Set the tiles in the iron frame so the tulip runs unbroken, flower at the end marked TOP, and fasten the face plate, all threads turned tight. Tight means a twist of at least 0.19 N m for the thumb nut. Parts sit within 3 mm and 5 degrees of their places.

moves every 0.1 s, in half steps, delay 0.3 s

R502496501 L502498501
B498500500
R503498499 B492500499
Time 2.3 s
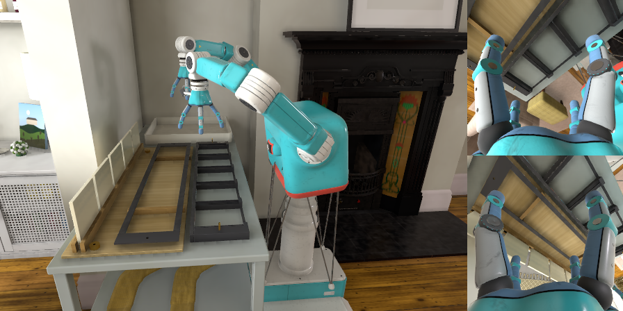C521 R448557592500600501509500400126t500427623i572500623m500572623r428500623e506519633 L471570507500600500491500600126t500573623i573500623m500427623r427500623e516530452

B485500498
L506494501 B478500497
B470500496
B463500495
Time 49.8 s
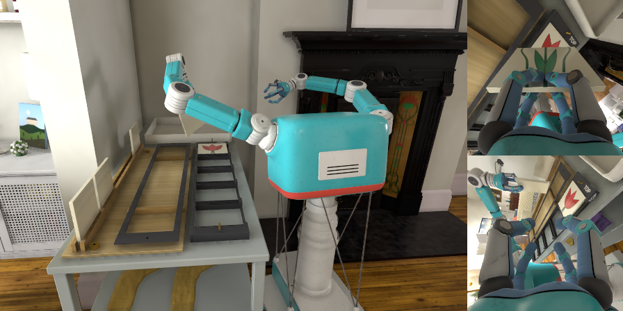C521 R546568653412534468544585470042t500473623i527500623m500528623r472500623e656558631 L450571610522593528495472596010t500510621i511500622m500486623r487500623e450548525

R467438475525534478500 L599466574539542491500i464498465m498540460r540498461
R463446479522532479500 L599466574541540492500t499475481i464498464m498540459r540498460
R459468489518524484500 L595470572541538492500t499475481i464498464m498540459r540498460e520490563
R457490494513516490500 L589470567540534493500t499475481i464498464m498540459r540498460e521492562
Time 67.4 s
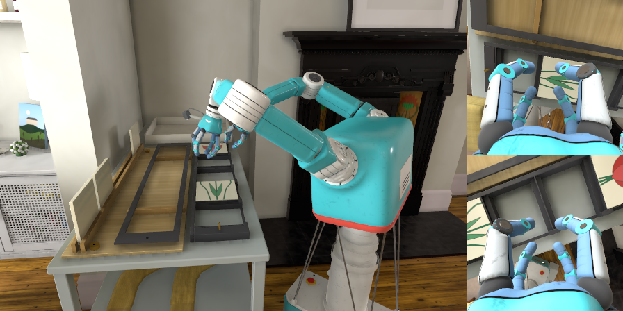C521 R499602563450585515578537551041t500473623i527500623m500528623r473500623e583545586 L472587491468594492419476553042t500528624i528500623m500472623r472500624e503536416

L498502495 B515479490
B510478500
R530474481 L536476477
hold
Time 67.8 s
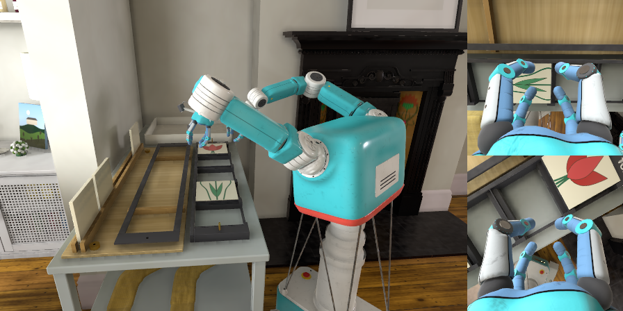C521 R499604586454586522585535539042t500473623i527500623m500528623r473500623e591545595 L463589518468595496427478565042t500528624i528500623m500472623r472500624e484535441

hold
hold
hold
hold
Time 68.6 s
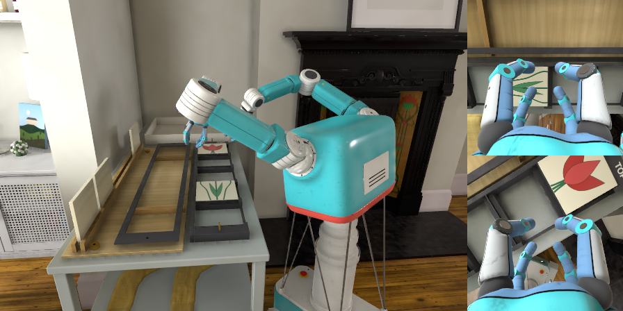C521 R499603586454586522585535539042t500473623i527500623m500528623r473500623e593542598 L462588518468595497427477564042t500528624i528500623m500472623r472500624e483535441

R494506499 L482510490501500498500 B500500499
L484498471
R511492496501500503500 L468496449
L438506431
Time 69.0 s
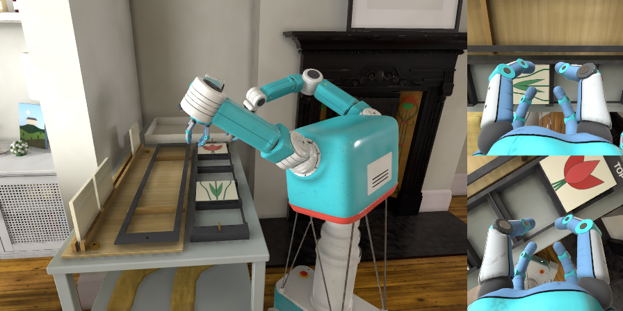C521 R499603586454586522585536539042t500473623i527500623m500528623r473500623e592542598 L463587517467594497427477564042t500528624i528500623m500472623r472500624e483535441

L417512420
R499504497 L410510411499500497500
L415506406
L415506406
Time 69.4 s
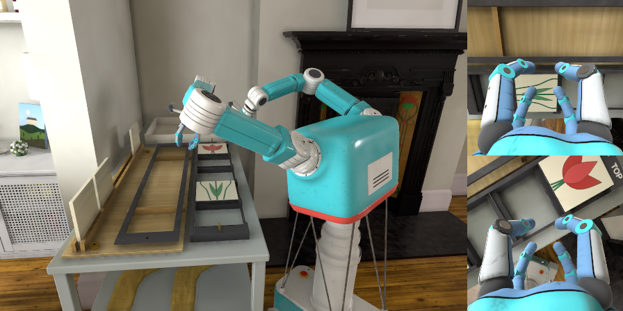C521 R500601586453585523584537540042t500473623i527500623m500528623r473500623e593541599 L454587507467594498427476564042t500528624i528500623m500472623r472500624e483542432

L411508409
R499502497 L409510408
L409508408500500500500
L412506407
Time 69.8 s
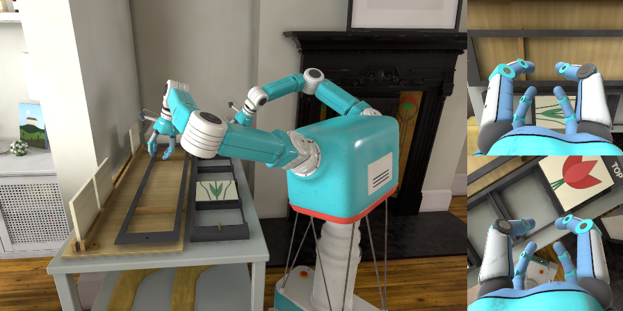C521 R501601586453585523584537539042t500473623i527500623m500528623r473500623e593541599 L434589487468595498427477564042t500528624i528500623m500472623r472500624e484553420

L414508408500500500500
L414508408
L414508412498500499500
L418506414e463466575
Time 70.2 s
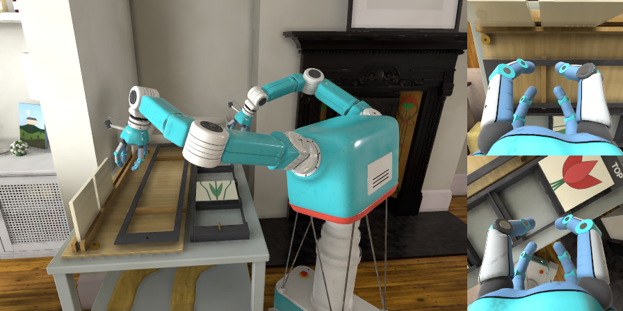C521 R501601586453585522584536539042t500473623i527500623m500528623r473500623e593541598 L415590467468595497427477564042t500528624i528500623m500472623r472500624e486557415

L431506424500500500500e462470582
L448500440e460482581
L467502460e464494572
L488504482
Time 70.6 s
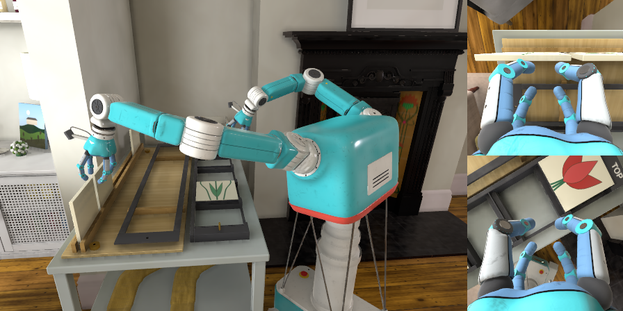C521 R501601586453585522584536539042t500473623i527500623m500528623r473500623e593541598 L396592449470595497426479564042t500528624i528500623m500472623r472500624e483555420

L501502492
L506500496
hold
hold
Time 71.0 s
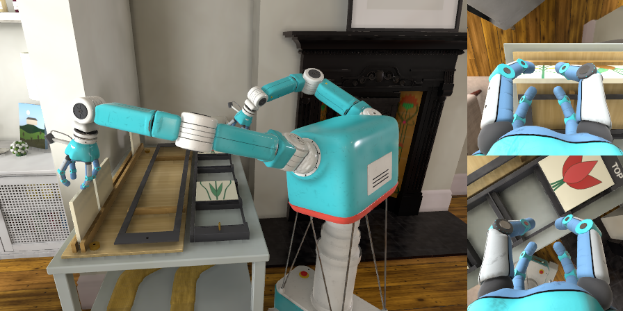C521 R501601586453585522584536539042t500473623i527500623m500528623r473500623e593541599 L389592442470595497426479564042t500528624i528500623m500472623r472500624e479554427

hold
R504502495 L506502496
hold
L506502496
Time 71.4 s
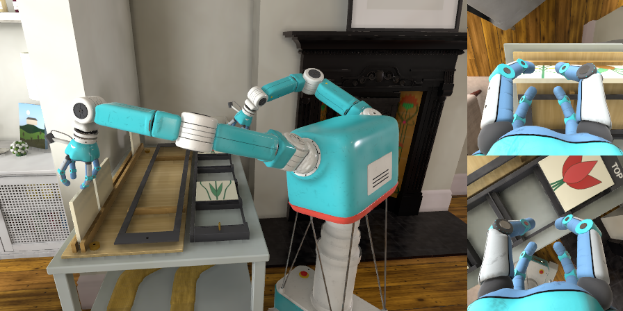C521 R501601586453585522584536539042t500473623i527500623m500528623r473500623e593541599 L389592442469595497426478564042t500528624i528500623m500472623r472500624e479554427

hold
hold
L510510493
L513520490499500502500
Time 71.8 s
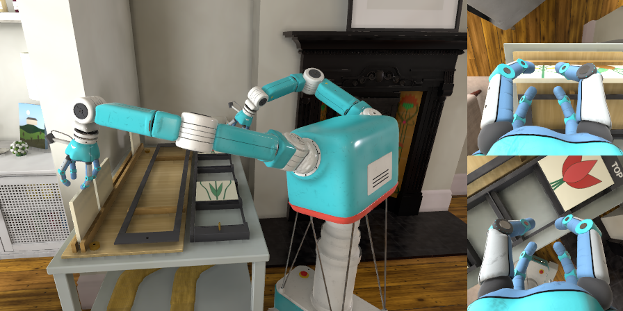C521 R501602586453585522584536539042t500473623i527500623m500528623r473500623e593541599 L390592442469595497426478564042t500528624i528500623m500472623r472500624e479554427

L513532490
L510538493501500503500t500495500i495500500m500504501r506500500
L505536493t500494500i494500500
L504528495t500494500i494500500m500505500r506500500
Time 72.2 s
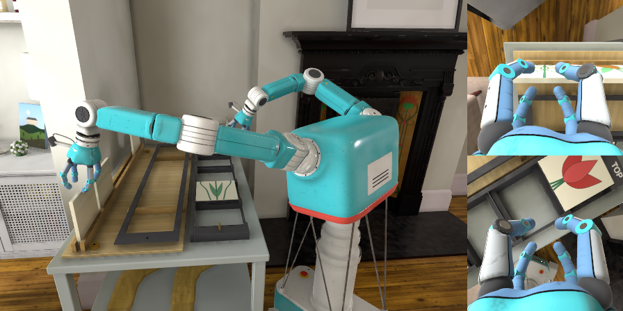C521 R501602586453585522584536539042t500473623i527500623m500528623r473500623e593541599 L391595441469595497427478564042t500528624i528500623m500472623r472500624e480555425

L503516497t500494499i494500499m500506499r507500499
L504506495t500494500i494500500m500506500r506500500
Lt500495500i495500500m500506500r506500500
Lt500495500i495500500m500505500r506500500
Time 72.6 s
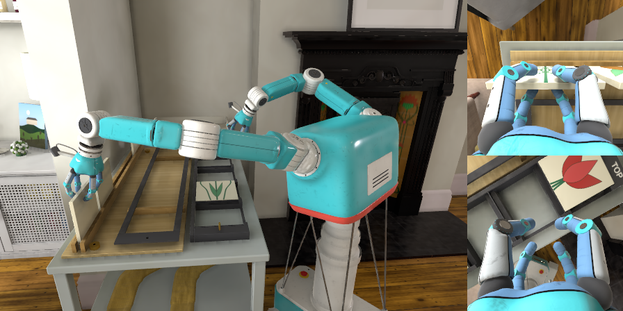C521 R501602586453585522584536539042t500473623i527500623m500528623r473500623e593541599 L391602441468595497427477564032t500521624i522500623m500476624r478500624e482557421

Lt500495500i494500500m500506500r507500500
L503502497t500499500i494500500m500506500r502500499
Li499500499m500506499
Lt500493497i492500496m500508496r511500495
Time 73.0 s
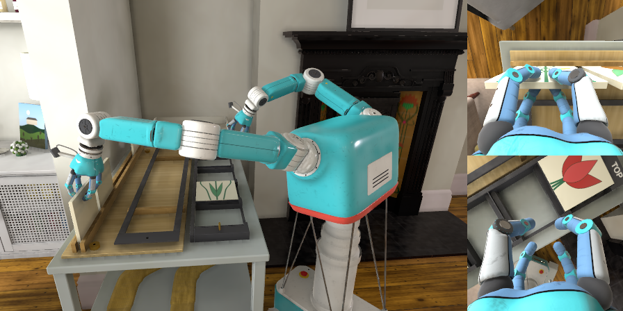C521 R501602586453585522584536539042t500473623i527500623m500528623r473500623e593541599 L391602441468595497427477564019t500516624i517500623m500482624r483500624e482557421

Lt500486493i484500491m500515491r519500491
Lt500482490i478500486m500522486r524500486
Li478500487
Lt500484491
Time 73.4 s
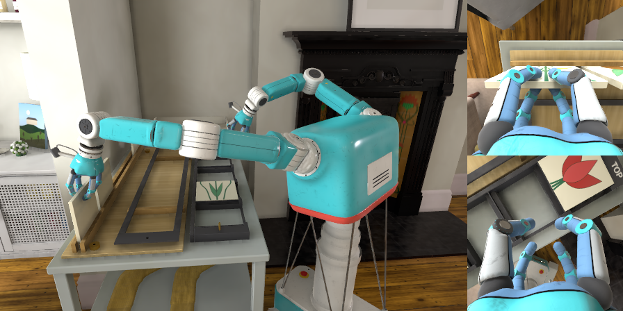C521 R501602586453585522584536539042t500473623i527500623m500528623r473500623e593541599 L391602441468595497427477564017t500515624i515500624m500485624r485500624e482557421

hold
hold
L502492496
L502482496
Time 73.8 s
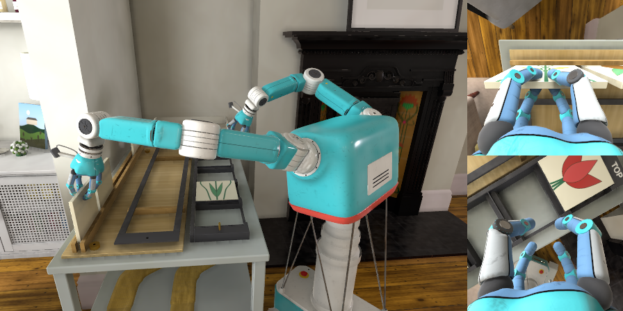C521 R501602586453585522584536539042t500473623i527500623m500528623r473500623e593541599 L391602441469595497427478564015t500514623i514500623m500485623r485500624e481557422

L501468498
L503456499
L505452498
L512454499
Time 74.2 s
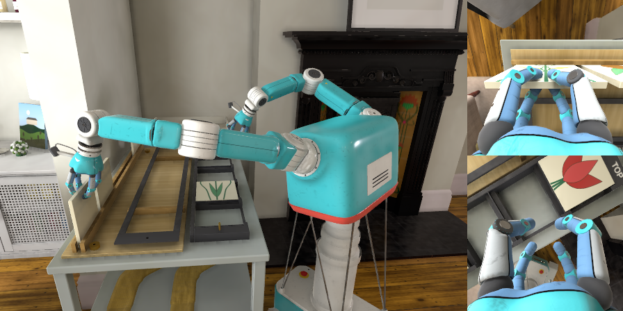C521 R501602586453585522584536539042t500473623i527500623m500528623r473500623e593541599 L391600441469595497426479564015t500514623i514500623m500485623r485500624e481557422

L528460501
L548468501i482501489r521501487
L569476502
L583484506
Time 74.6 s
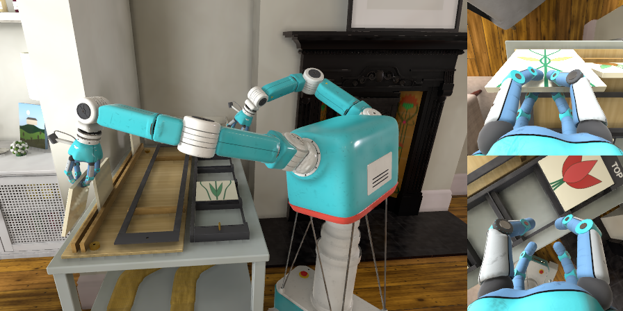C521 R501602586453585522584536539042t500473623i527500623m500528623r473500623e593541599 L393591441468595497427478564012t500512622i512500622m500487623r487500623e481555423

L575488504
L556492503500500500500
L530498500
L512500499
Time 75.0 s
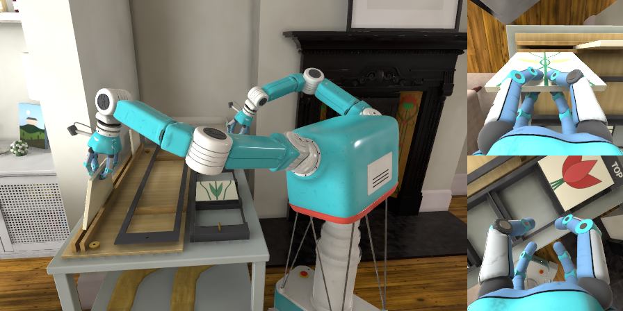C521 R501601586453585523584536539042t500473623i527500623m500528623r473500623e593541599 L407587443468595497427477564012t500512623i513500622m500487623r487500623e488560411

hold
hold
hold
hold
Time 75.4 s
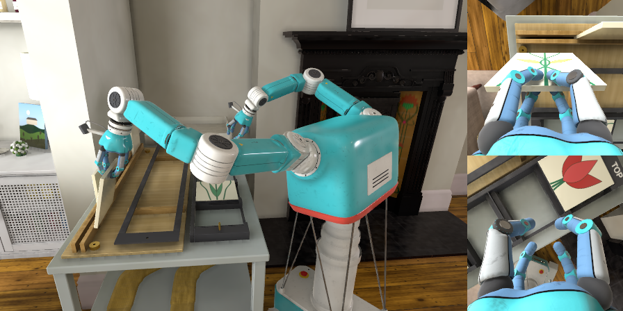C521 R501602586453585523584536539042t500473623i527500623m500528623r473500623e593541599 L412586443468595497427477564012t500512623i513500622m500487623r487500623e491563407

L503498497
hold
hold
hold
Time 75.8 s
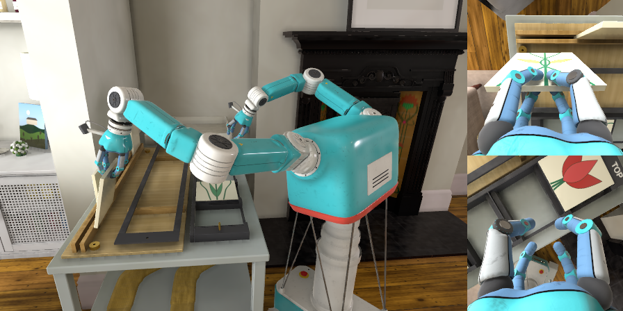C521 R501602586453585522584536539042t500473623i527500623m500528623r473500623e593541599 L412586443468595497427477564012t500512623i513500622m500487623r487500623e491563407

L516494514502508496500t500479486i471501479m499530477r531501477
L536490533504518491500t500471476i463501465m500538463r540501462
L555486555509528484500i462501464m500539462r540501461
R503498493 L566482568512536481500i463501465r540501461
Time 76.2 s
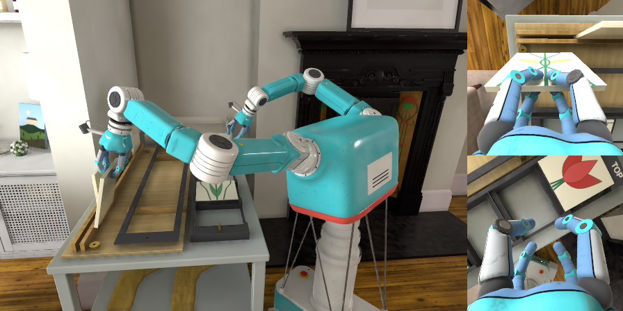C521 R501602586453585523584536539042t500473623i527500623m500528623r473500623e593541599 L413586443468595497427477564012t500512623i512500622m500487623r487500623e491563407

R508484477493502506500 L576480581515542480500t500472478i463501465m499539461
R516468459484506511500 L580480585518546479500i463501465
R525446439477508518500 L584480587518546479500
R529430419469508521500 L584478587521546481500
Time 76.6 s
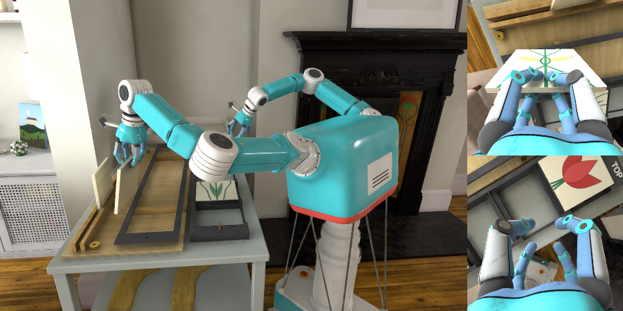C521 R501601585452585522584537539042t500473623i527500623m500528623r473500623e593541599 L425583457480598509441480578010t500511621i512500622m500487623r487500623e491563407

R533420410464510522500 L582480588524546484500
R533418405462510523500 L582480588526544485500
R534418403458508521500 L582480588528544486500
R533420405457508518500e525490513 L582480588530544487500
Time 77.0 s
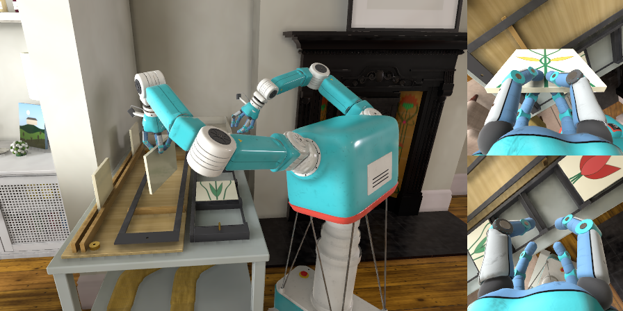C521 R506588571442581509580555525042t500473623i527500623m500528623r473500623e599535600 L443579478500596527467475591010t500511622i512500622m500487623r487500623e490560410

R529426410460508517500 L582480588533542490500
R521436413463506514500 L580480585534540491500
R503462429471504511500 L578482582534538491500e476462555
R485488445480502506500 L571482577534534493500e477460558
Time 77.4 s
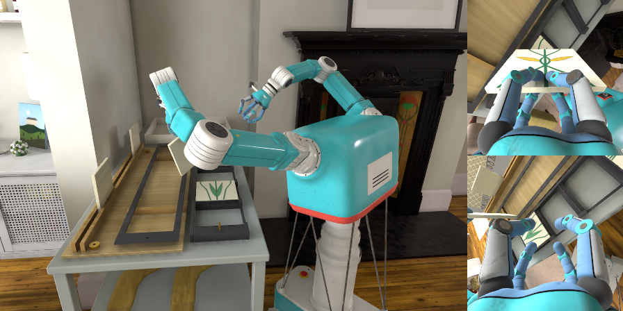C521 R513570551430570490571571500042t500473623i527500623m500528623r473500623e606528599 L461575498520589542494459591010t500511622i512500622m500487623r487500623e488557413

R474510465489500504500 L555482559528526495500
R474520480 L541490542521518496500
R482516490500500500500 L522494520512508497500
L507496503505502498500
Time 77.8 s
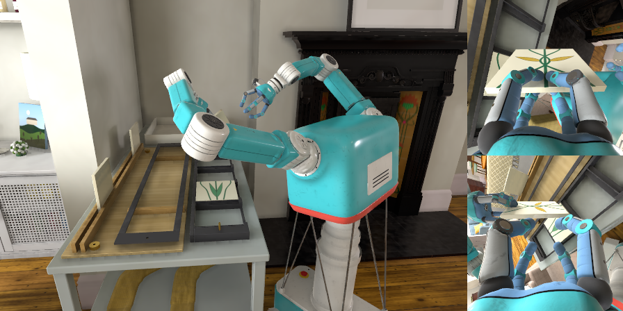C521 R512563537424562479565574484042t500473623i527500623m500528623r473500623e605525595 L477571516537576553515439578010t500511622i512500622m500487623r487500623e485554418

Lt500473479m499539460r541500460
L502496495503500499500
R500504496
R492510494499500502500
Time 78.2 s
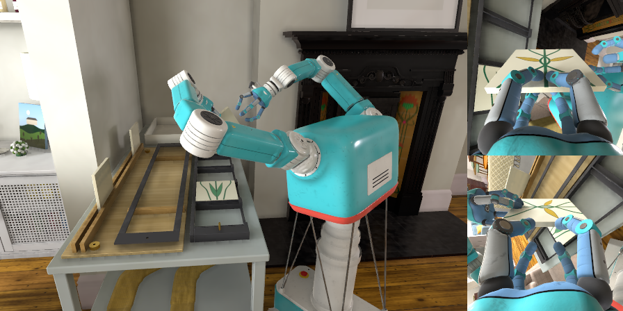C521 R509565536424562479565574484042t500473623i527500623m500528623r473500623e602527594 L481570521541572556519433572010t500511622i512500622m500487623r487500623e485552420

R482516492498500504500
R474522491498500504500
R468526488t500504500i497500500m500496500r503500500
R473524488i496500500m500495500r504500500
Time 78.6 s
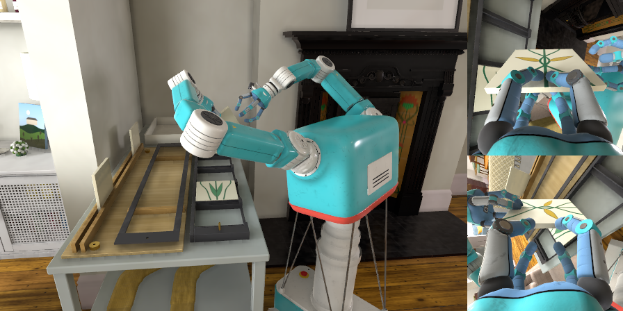C521 R507566536424561478564575483042t500473623i527500623m500528623r473500623e601527594 L481570521541572556519433572010t500511622i512500622m500487622r487500623e485552420

R481518489t500505500i496500500r504500500
R492510492499500502500t500505500i496500500m500495500r504500500
Rt500504500i496500500m500495500r504500500
R502502496t500504500i496500500m500495500r504500500
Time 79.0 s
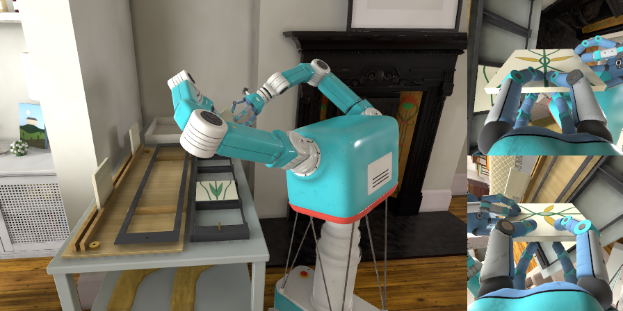C521 R501571535423560478563575483035t500476623i525500623m500524623r475500623e596531592 L481570521541572556518433572010t500511622i512500622m500487622r487500623e485552420

Rt500504500i496500500m500495500r504500500 Lm499539459
Rt500504500i496500500m500495500r505500500
Rt500505500i495500500m500495500r505500500
Rt500505500i495500500m500495500r505500500
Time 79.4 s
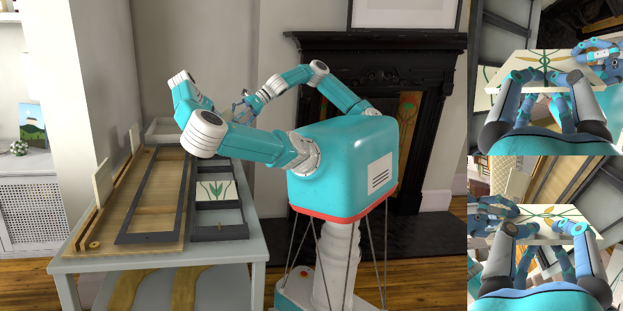C521 R500571535422559478563576482024t500481623i520500623m500519623r480500623e595532592 L481570521541572556518433572010t500511622i512500622m500487622r487500623e485552420

Rt500501500i495500500m500495500r505500500
Rt500499500i495500500m500500499r505500500
Rt500507497i492500496m500490495r508500496
Rt500520488i475500483m500473482r525500483 L502500495t500479486i469500477m499533472r534500472
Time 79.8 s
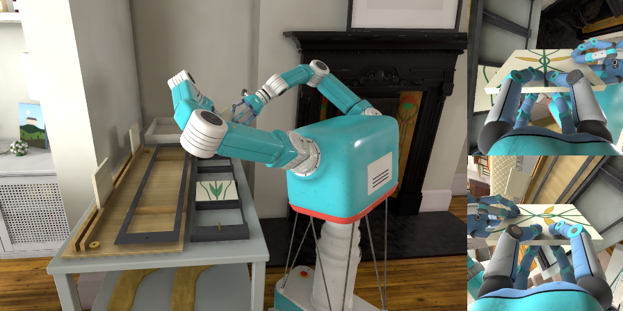C521 R500571535422559478563576482016t500485624i516500623m500515624r484500623e595532592 L481570521541572556518433572010t500511622i512500622m500487622r487500623e485552420

Rt500529478i464500467m500462467r537500467 Lt500492496i488500494m499513493r514500493
Rt500530475i462500462m500460461r538500462 L500500496502502501500t500501500i501500500m500499500r499500500
Rt500529477i462500464r538500463 Lt500502500i502500500m500498500r498500500
L501498494499500497500t500502500i503500500m500497500r497500500
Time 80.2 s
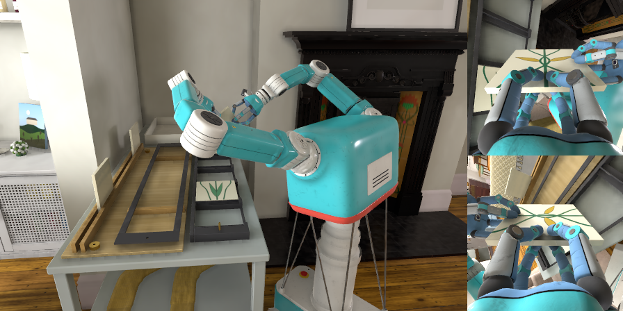C521 R500572535422559478563576482011t500488622i513500622m500512623r487500622e595532592 L481570521541572556518433572011t500511622i512500622m500487623r487500623e485552420

L496488485499498497500t500503499i503500499m500496499r497500499
L489478475t500513500i513500500m500487500r486500499
L480466465t500514500i513500500r485500498
R500502496502498501500 L470458459498498499500t500509501i510500501m500492501r491500500
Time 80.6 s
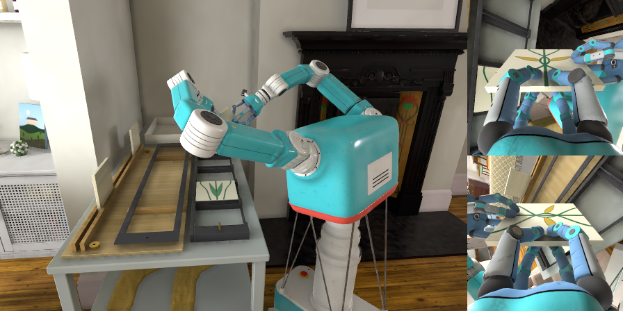C521 R500572535423559478563576482010t500489622i512500622m500512623r488500622e595532592 L481569521542571556518433572017t500515623i515500622m500484623r484500624e484552420

R493518501516490503500 L454466456493492501500m500497500
R483540508535480504500 L439484456484486502500
R473568517555468504500e475536507 L415508459474476504500r501500500
R467588525568458504500e468544503 L399528462467466505500
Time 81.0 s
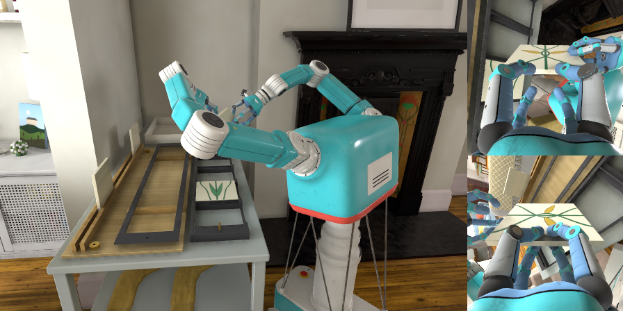C521 R500572535423560478563576485010t500489622i512500622m500512622r488500622e595532592 L475562514541572556517434573041t500527623i527500622m500473623r471500623e485552419

R465594526575452502500e462550501 L390542463464458506500e481460564
R465592524574450502500e461554498 L386546461463454510500
R474574519559458500500e469550502 L386546461466452513500
R483554514542468499500e478544506 L385548463468450514500
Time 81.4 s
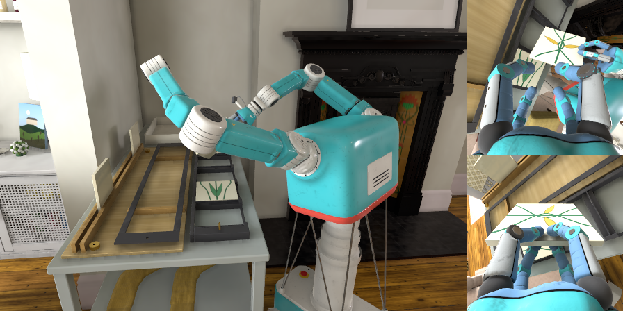C521 R494588540427567486559573534010t500489622i512500622m500512622r488500622e590536589 L455565506528583547502450587041t500527623i528500623m500473623r472500623e484550422

R491526505523482501500e486534511 L385548463471450516500
R499508497e495526517 L385548463473450517500
R502498495 L387548459476448520500
L388548462477448523500
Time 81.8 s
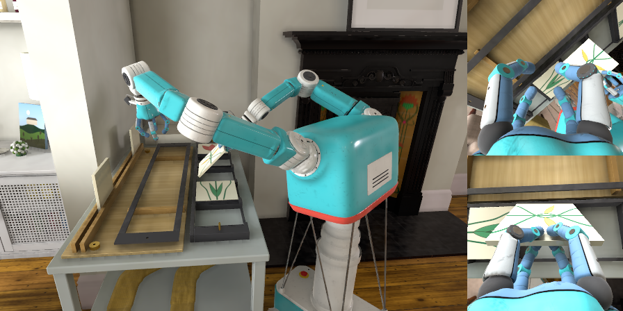C521 R488604545431572493544550574010t500489622i512500622m500512623r488500622e583542585 L429575498506595531472472592041t500527623i528500623m500472623r472500623e482546429

L392546463481450524500
L399546467483454523500
Rt500528479i462500463r538500462 L420538474489464521500
L447530481493474516500
